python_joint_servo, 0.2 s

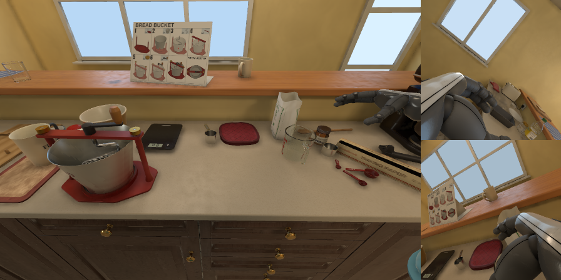R joints 55 126 -71 91 16 51 158, 360 -572 262, 49 79 -37, 85 -52 0, 96, tips 15 -18 119, 21 112 120, 4 113 122. L joints 70 77 -30 133 22 -97 149, 507 442 381, 99 0 -15, 0 -100 1, 50, tips 15 -14 124, 24 -79 125, 6 -79 125. Torso joints 281. Base. Head -27 35. Camera 157 -42 454, 74 -37 -57, -45 -89 0
right.servo_j([0.962, 2.198, -1.241, 1.589, 0.284, 0.895, 2.749])
right.gripper.move(0.096)
right.move_thumb(0.015, -0.018, 0.119)
right.move_index(0.021, 0.112, 0.120)
right.move_middle(0.004, 0.113, 0.122)
left.servo_j([1.216, 1.336, -0.532, 2.323, 0.383, -1.696, 2.597])
left.gripper.move(0.050)
left.move_thumb(0.015, -0.014, 0.124)
left.move_index(0.024, -0.079, 0.125)
left.move_middle(0.006, -0.079, 0.125)
torso.move(0.281)
base.move(0.000, 0.000, 0.000)
head.move(-0.468, 0.603)

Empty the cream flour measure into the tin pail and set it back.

right.servo_j([0.960, 2.201, -1.235, 1.598, 0.283, 0.887, 2.751])
right.move_index(0.021, 0.113, 0.120)
right.move_middle(0.004, 0.112, 0.122)
left.servo_j([1.209, 1.344, -0.531, 2.318, 0.385, -1.683, 2.602])
left.move_thumb(0.015, -0.015, 0.124)
base.move(0.011, 0.021, -0.038)
head.move(-0.465, 0.604)
